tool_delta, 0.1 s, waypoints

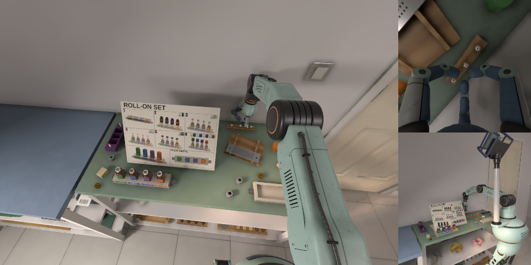R 232 699 628, -5 100 5, 3 -5 100, 21, tips 0 -19 133, 16 9 132, -16 9 133. Base. Camera 1562, 0 78 62, 100 0 0

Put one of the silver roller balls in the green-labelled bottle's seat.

R499509511499500500499t500500500i500500500m500500500 B500500500
